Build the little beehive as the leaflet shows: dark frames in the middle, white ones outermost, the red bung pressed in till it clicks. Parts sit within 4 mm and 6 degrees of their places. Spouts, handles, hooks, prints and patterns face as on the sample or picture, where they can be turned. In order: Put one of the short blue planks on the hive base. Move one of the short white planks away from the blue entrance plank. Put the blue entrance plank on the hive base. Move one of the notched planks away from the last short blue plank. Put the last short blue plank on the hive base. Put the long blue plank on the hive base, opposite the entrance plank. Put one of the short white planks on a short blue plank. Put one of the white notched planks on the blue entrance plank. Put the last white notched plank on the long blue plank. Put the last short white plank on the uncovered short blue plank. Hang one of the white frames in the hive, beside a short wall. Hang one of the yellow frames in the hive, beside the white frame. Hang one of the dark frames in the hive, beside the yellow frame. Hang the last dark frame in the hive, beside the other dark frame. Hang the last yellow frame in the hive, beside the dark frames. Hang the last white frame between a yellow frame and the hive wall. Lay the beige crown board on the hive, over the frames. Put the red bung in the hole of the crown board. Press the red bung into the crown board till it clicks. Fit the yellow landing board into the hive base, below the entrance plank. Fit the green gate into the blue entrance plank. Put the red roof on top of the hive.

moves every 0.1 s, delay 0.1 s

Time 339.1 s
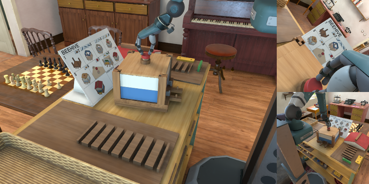C532 R512593488498599512402496517020t515528625i521562626m504564626e565457474

Rt503528487i499480491
Rt502515492i500485493m500495498
Rt502509496i501488495m500499500
Rt499486506i500506502m499507504
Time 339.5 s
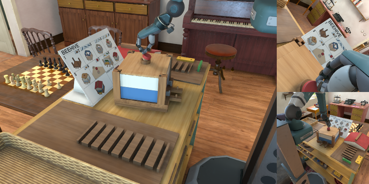C532 R512592488497599512402495517000t516548618i521555623m505553621e565457474

Rt500491504i502503501m500505503
R500500500500500500500i501502501
Rt501501500i500498500m500500501
Rt501503500i500497500
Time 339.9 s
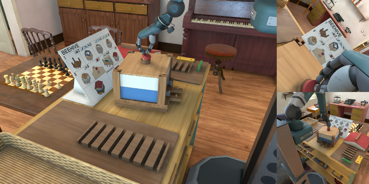C532 R512592488497599512402495517003t515539622i521558624m505557624e565456474

Rt501504499i500497499m500499500
Rt500504499i500497499m500499500
Rt499494502i500502501m500503501
R500501500i500503502m499504502
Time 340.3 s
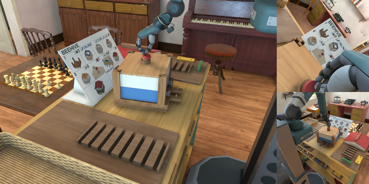C532 R512592488497599512402495517000t516543622i521556624m505555624e565456474

R500504500m499504502
R500507500t500497501i500502501m499503502
R501510500
R502511501m500502502
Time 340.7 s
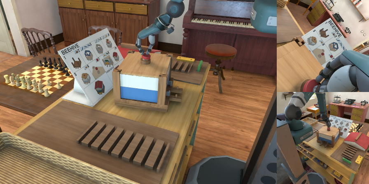C532 R511593488497599512402495517008t515536624i521560626m504559625e564458474

R502511501
R502514500i500498499
R501517500i500497499
R501518501499500498500i500496499
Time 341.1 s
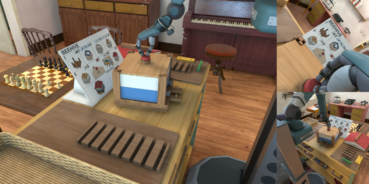C532 R512595488496599512402494517009t515536624i521561626m504559625e564459474

R502519500t502496501m500499499
R502522500t502496502i500494499
R502525500t502496502m500499499
R502527501t503495503i500494499
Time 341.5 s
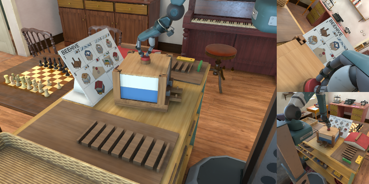C532 R511595488496599512402494517008t514538623i521561626m504559626e563460474

Ri500493498
R496503501500500499500t503494503
Rt504493502i500492497
Rt504493502i500495498
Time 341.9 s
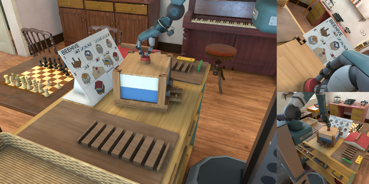C532 R510595489497599511402495517008t515535625i521557625m504559625e564459474

Ri500502501
Rt503497501i500504502
R499504500i500503501
R500503500t503496500
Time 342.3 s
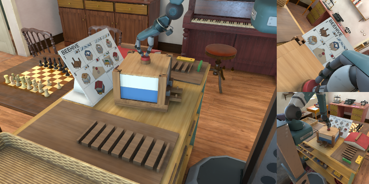C532 R510595489497599511402495517008t515535625i521557625m504559625e564459474

R500502500i500501500
R500501500t502497500
R500498500t502486500i500512500m500511500
R501493500t502471499i500523500m500521500
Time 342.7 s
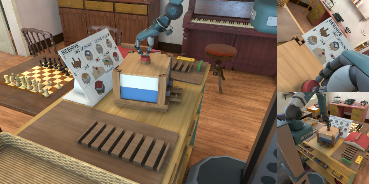C532 R510595489497599511402495517016t517530625i521561626m504561625e564459474

R500489500t500475499i500523500
R500487500t498488499i500514500m500514500
R500487500t497499500
R500487500t498503500
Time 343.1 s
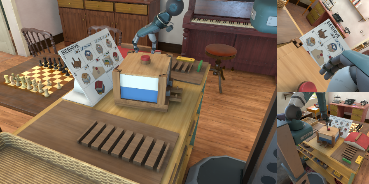C532 R510589489497599512402495517059t516508624i521583626m504582625e567454473

R502490503500502500500
R506494510499504501500
R514502520498508502500
R522509532497513502500
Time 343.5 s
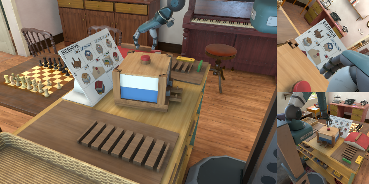C532 R513587493496599510403494523058t515510624i521583626m504583625e569452476

R528514540496516502500
R530516544496517503500
R531516545497518503500
R532516545497518503500
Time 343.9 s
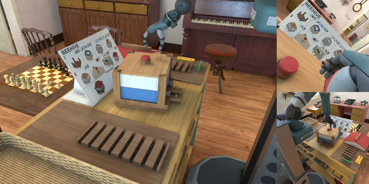C532 R525593510494600506412492547058t515510624i521583626m504583625e571457488

R532516544497518503500
R531517544498517503500
R531519544498517503500
R531521543498517504500
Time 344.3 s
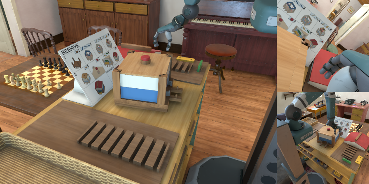C532 R537600525491600504425491566058t515510624i521583626m504583625e574462498

R531521543498517504500
R531522542498517504500
R531522542498517504500
R531522542498517504500
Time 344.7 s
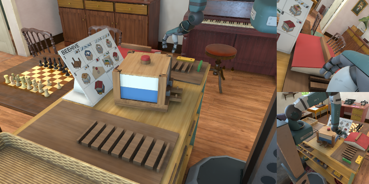C532 R551610545485599503448490585058t515510624i521583626m504583625e583474514

R531522542498517504500
R531522542499516505500
R531522541499516505500
R532522541499516505500
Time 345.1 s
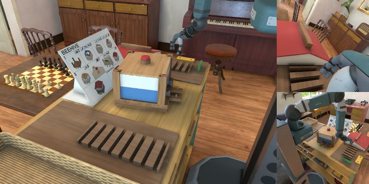C532 R563620562478598504470489595058t515510624i521583626m504583625e592485524

R532522541498516506500
R531522541499516506500
R531523541499516506500
R531522540499516506500
